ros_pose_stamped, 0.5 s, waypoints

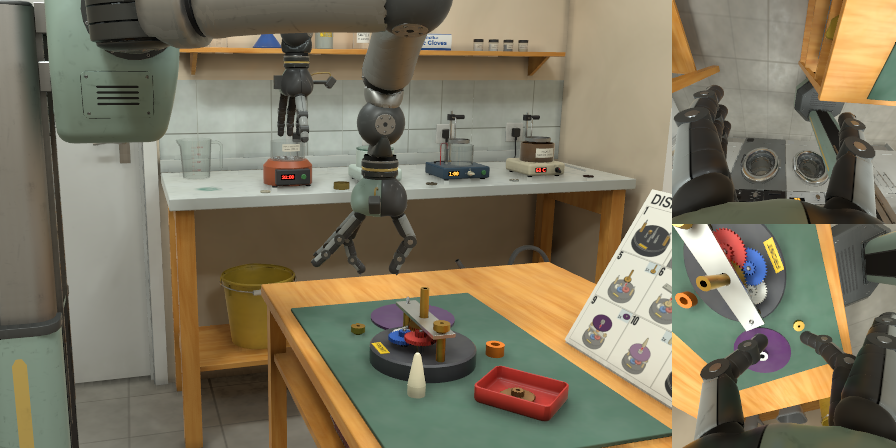R 446 -130 997, -1 -1 -100, -94 34 0, 37, tips 0 -28 145, 23 99 132, 0 27 147, -23 100 132. L 441 430 1165, 0 0 -100, 0 -100 0, 126, tips 0 76 145, 23 -74 147, 0 -74 147, -23 -74 147. Base. Camera 59 -1200 1320, 27 94 -22, 96 -28 1
right_pose: {position: {x: 0.4458, y: -0.1297, z: 0.9974}, orientation: {x: 0.574, y: -0.818, z: 0.000, w: 0.005}}
right_gripper: {position: 0.0373}
right_thumb: {thumb_x: 0.0000, thumb_y: -0.0283, thumb_z: 0.1449}
right_index: {index_x: 0.0230, index_y: 0.0994, index_z: 0.1320}
right_middle: {middle_x: 0.0000, middle_y: 0.0267, middle_z: 0.1469}
right_ring: {ring_x: -0.0230, ring_y: 0.0998, ring_z: 0.1317}
left_pose: {position: {x: 0.4405, y: 0.4298, z: 1.1649}, orientation: {x: 1.000, y: 0.000, z: -0.001, w: 0.001}}
left_gripper: {position: 0.1261}
left_thumb: {thumb_x: 0.0000, thumb_y: 0.0757, thumb_z: 0.1449}
left_index: {index_x: 0.0230, index_y: -0.0741, index_z: 0.1465}
left_middle: {middle_x: 0.0000, middle_y: -0.0741, middle_z: 0.1465}
left_ring: {ring_x: -0.0230, ring_y: -0.0741, ring_z: 0.1465}
base: {forward: 0.0000, left: 0.0000, turn_left: 0.000}

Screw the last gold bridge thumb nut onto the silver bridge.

right_pose: {position: {x: 0.4293, y: -0.0782, z: 0.9225}, orientation: {x: 0.470, y: -0.883, z: -0.001, w: 0.003}}
right_gripper: {position: 0.0376}
right_thumb: {thumb_x: 0.0000, thumb_y: -0.0288, thumb_z: 0.1446}
right_index: {index_x: 0.0230, index_y: 0.1011, index_z: 0.1303}
right_middle: {middle_x: 0.0000, middle_y: 0.0263, middle_z: 0.1463}
right_ring: {ring_x: -0.0230, ring_y: 0.1035, ring_z: 0.1281}
left_pose: {position: {x: 0.4407, y: 0.4300, z: 1.1649}, orientation: {x: 1.000, y: 0.000, z: 0.000, w: 0.000}}
